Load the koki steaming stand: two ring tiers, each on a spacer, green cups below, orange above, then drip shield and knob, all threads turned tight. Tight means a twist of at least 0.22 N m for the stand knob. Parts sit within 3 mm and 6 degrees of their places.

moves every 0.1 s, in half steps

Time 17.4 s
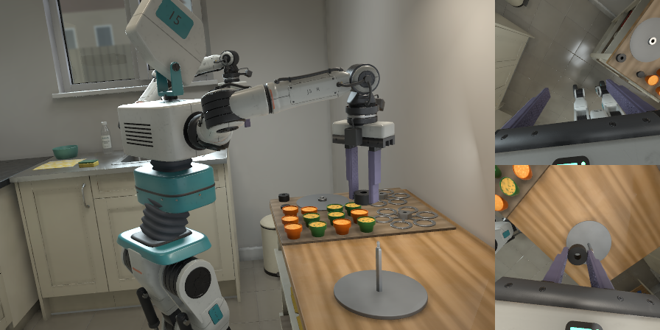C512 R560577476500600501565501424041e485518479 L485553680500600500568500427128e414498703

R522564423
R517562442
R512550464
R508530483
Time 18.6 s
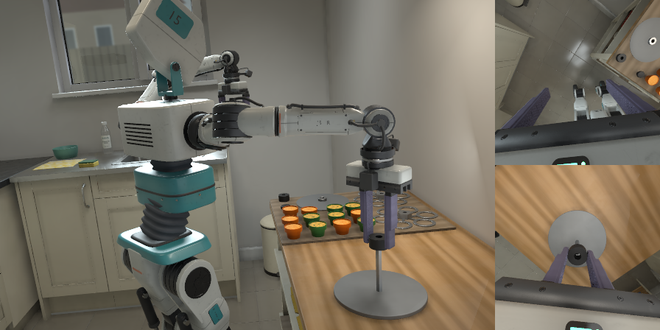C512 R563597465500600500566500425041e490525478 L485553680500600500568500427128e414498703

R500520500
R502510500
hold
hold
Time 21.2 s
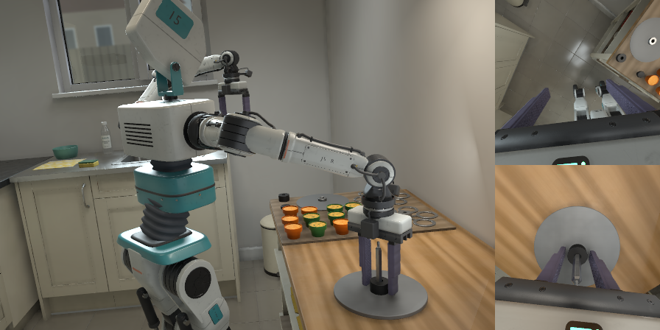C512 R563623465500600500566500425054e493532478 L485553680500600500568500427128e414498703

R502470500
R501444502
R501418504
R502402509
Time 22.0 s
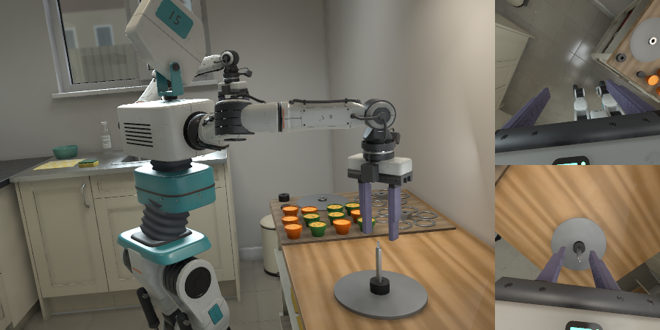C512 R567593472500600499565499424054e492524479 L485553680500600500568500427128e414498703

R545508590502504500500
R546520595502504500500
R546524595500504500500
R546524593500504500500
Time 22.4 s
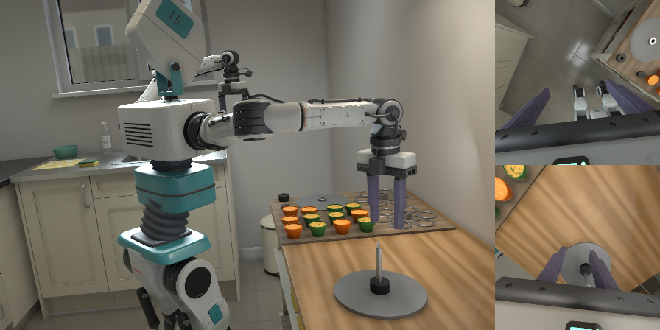C512 R577596492500600500563500422054e502526482 L485553680500600500568500427128e414498703

R546524593500504500500
R546524595500504498500
R546522595502504499500
R546522593502504500500
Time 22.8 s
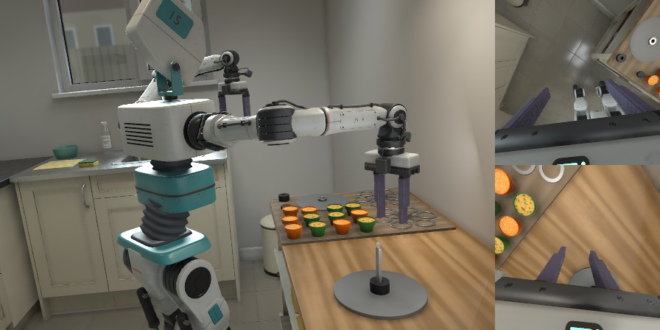C512 R586601510500600499560500420054e516531488 L485553680500600500568500427128e414498703

R546524593500504500500
R546524595500504500500
R546522595500504498500
R546522593500504498500
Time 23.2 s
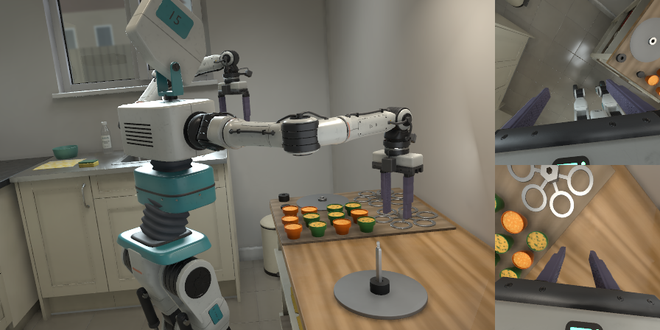C512 R597606533500600500558500418054e530540499 L485553680500600500568500427128e414498703

R546524593500504498500
R548524593500504500500e553532580
R548524593500504500500
R546522593500504498500
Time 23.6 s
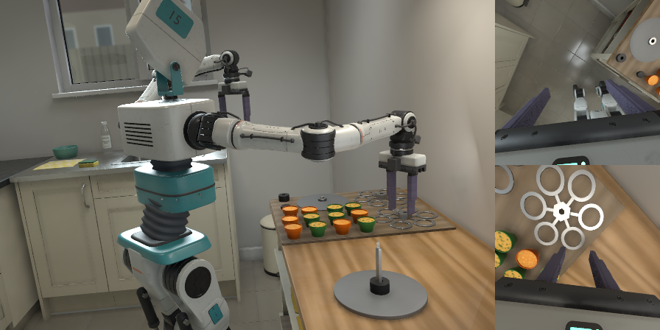C512 R608612553499600500555501416054e542547517 L485553680500600500568500427128e414498703

R543524590500504498500
R541522581500504498500
R531520563
R520516539499502498500
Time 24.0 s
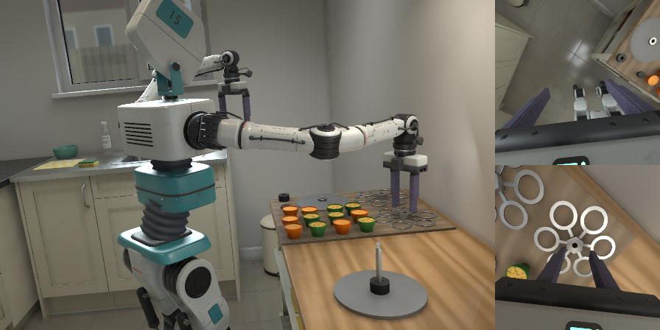C512 R616616570499600500553501415054e549551537 L485553681500600500568500427128e414498703

R510510517
hold
R500500498
hold
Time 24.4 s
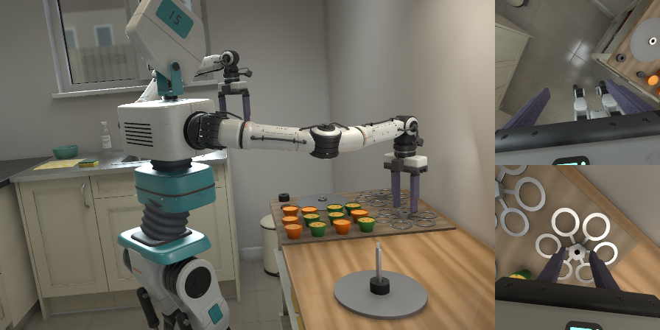C512 R617618572500600500552500415054e550551540 L485553680500600500568500427128e414498703

hold
R500512498
R499524498
R498526500
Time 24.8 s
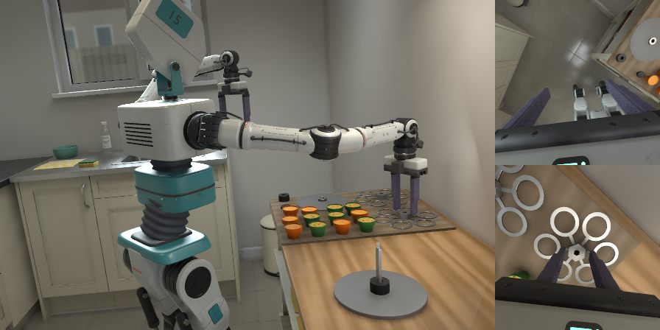C512 R617620572500600500552500415054e549552540 L485553680500600500568500427128e414498703

R498520500
R500510500
hold
hold
R500500500500500500478
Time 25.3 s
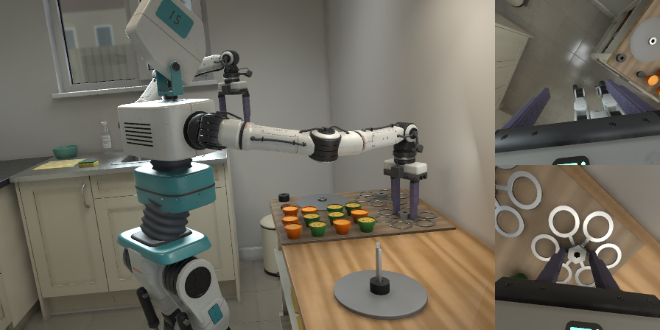C512 R617623572500600500552500415054e549553540 L485553680500600500568500427128e414498703

hold
hold
hold
hold
hold
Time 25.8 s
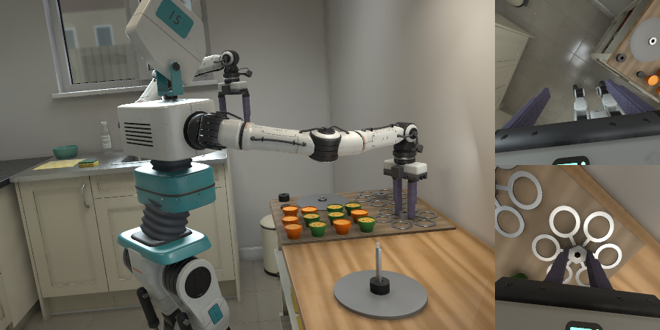C512 R617623572500600500552500415038e549553540 L485553680500600500568500427128e414498703

R498496500
R499476498
R496450493
R486430472
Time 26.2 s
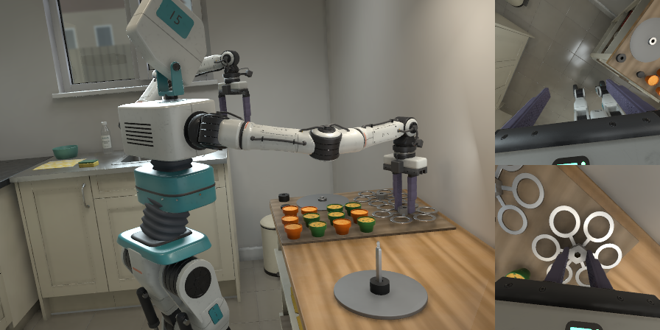C512 R616616571500600500552500415038e549552538 L485553680500600500568500427128e414498703

R473426447502504500500
R463442422502508500500
R455458410500508500500
R451468402500508502500
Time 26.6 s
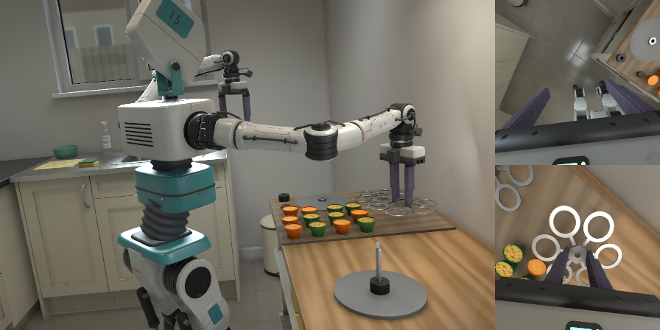C512 R609606556501600500548500412038e544548519 L485553680500600500568500427128e414498703

R450470404500508502500
R451472402500508500500
R453472403500508500500
R453470403500508502500
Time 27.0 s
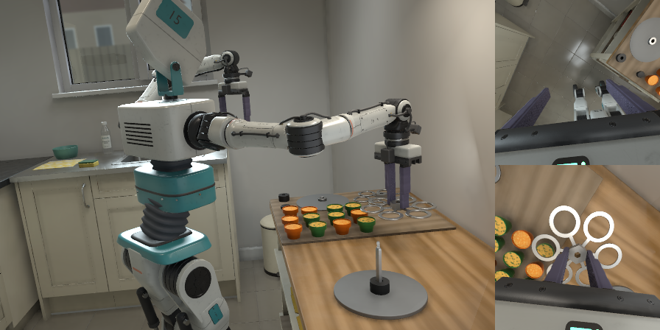C512 R597600533501600500542500409038e531540501 L485553680500600500568500427128e414498703

R453470403500508502500e440462441
R451472402500508500500e436466446
R450472404500508500500e435472452
R453472403500508500500
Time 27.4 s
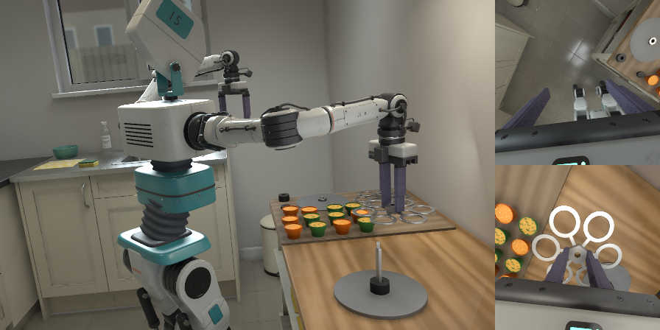C512 R586594512500600500537500407038e517532489 L485553680500600500568500427128e414498703

R453472403500508500500
R451476402500508502500
R453480403500508502500
R453486401498508500500
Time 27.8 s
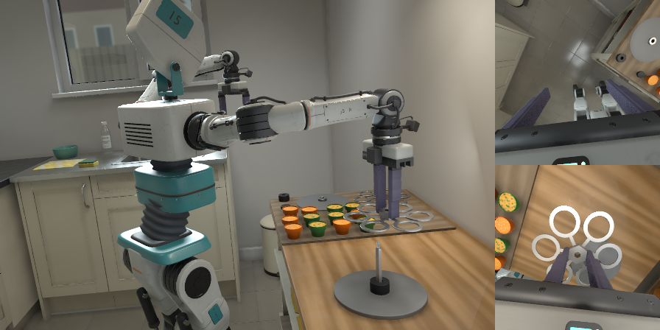C512 R576590490500600501531501405038e503527482 L485553680500600500568500427128e414498703

R451490402498508500500
R451492402500508500500
R456494408500508500500
R464496426
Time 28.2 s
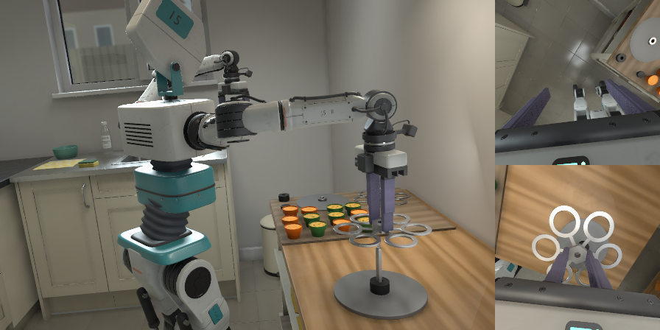C512 R567589472500600501526501404038e492525479 L485553680500600500568500427128e414498703

R473496449498504501500
R485496474
hold
hold
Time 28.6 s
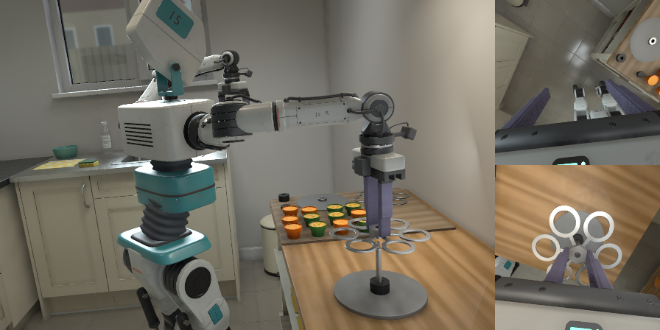C512 R563589465500600500525500403038e489525478 L485553680500600500568500427128e414498703

hold
hold
R500510500
R500522500
R500532500
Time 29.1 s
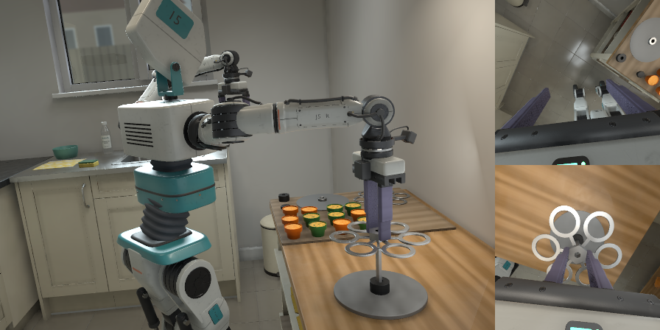C512 R563592465500600500525500403038e489525478 L485553680500600500568500427128e414498703

R500534502e495518497
R500526502
R500516500
R500508500
